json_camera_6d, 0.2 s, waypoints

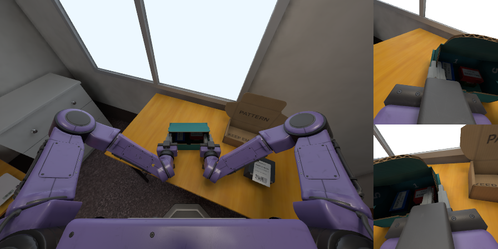R 114 70 684, 2 -59 81, 100 4 0, 16. L -94 67 685, -1 -58 81, 100 -3 -1, 2. Base. Head 0 52. Camera 1455, 0 -62 -79
{"right": {"position": [0.114, 0.070, 0.684], "rotation": [0.036, -0.807, -0.589, 0.999, 0.043, 0.001], "gripper": 0.016}, "left": {"position": [-0.094, 0.067, 0.685], "rotation": [-0.028, -0.813, -0.582, 1.000, -0.029, -0.006], "gripper": 0.002}, "base": [0.000, 0.000, 0.000], "head": [0.002, 0.906]}

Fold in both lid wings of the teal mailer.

{"right": {"position": [0.125, 0.082, 0.662], "rotation": [-0.055, -0.860, -0.508, 0.995, -0.005, -0.099], "gripper": 0.010}, "left": {"position": [-0.094, 0.067, 0.685], "rotation": [-0.030, -0.812, -0.583, 0.999, -0.032, -0.008], "gripper": 0.000}, "base": [0.000, 0.000, 0.000], "head": [0.002, 0.906]}
